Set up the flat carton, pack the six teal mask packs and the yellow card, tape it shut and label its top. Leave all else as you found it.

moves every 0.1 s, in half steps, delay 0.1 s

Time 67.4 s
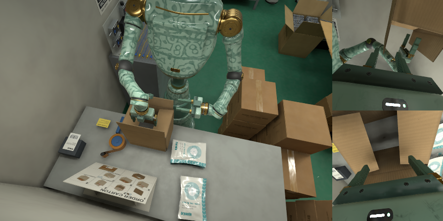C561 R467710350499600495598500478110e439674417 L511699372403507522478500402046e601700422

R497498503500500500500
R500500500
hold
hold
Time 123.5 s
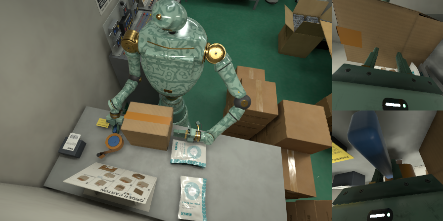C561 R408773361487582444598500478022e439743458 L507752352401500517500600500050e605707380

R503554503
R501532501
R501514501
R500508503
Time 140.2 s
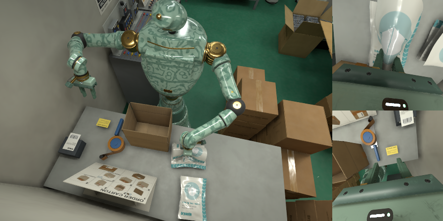C561 R387700388494597475403500523050e368667467 L530765325509600499488500401022e584685359

L500500500500500500492
L500500500500500500492
L500498500500500500493
L501498501500500500493
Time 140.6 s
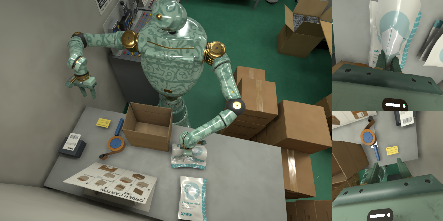C561 R387700388494597475403500523050e368667467 L530765325509600499488500401014e584685359

L501498501500500500494
hold
hold
hold
L514458503
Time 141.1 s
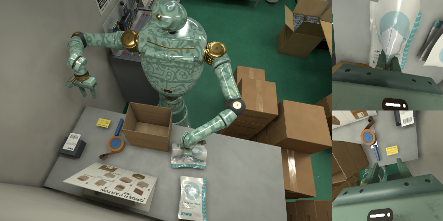C561 R387700388494597475403500523050e368667467 L530765325509600499488500401012e584685359

L528418509
L534396512
L531396514
L524394516e535436507
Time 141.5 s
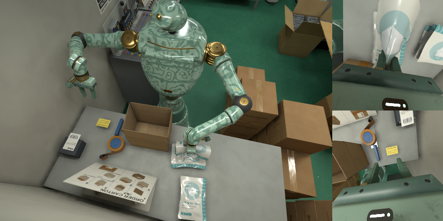C561 R387700388494597475403500523050e368667467 L535752326509600499488500401012e591677360

L518396519e532436510
L511394523501502499500
L504394527
L494396531
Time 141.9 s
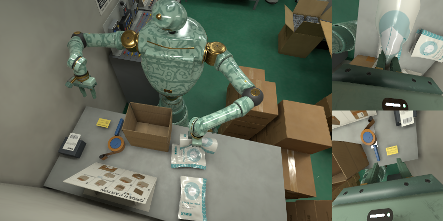C561 R387700388494597475403500523050e368666467 L538730329509600499488500401012e598665362

L483400534500502500500
L470406538
L457414545503504500500
L440426550
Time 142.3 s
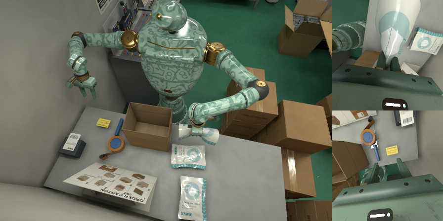C561 R387700388494597475403500523050e368666467 L535709336508600498487499401012e598654363

L427442552
L416460549500502500500
L409476547500504500500
L405494546
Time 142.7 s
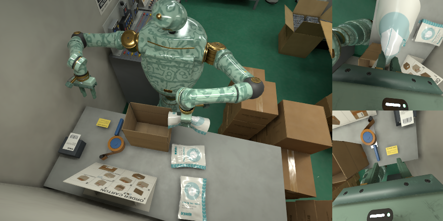C561 R387700388494597475403500523050e368666467 L518696347509600499485500401012e582646359

L403506542501502501500
L402516537
L402520532
L399526526
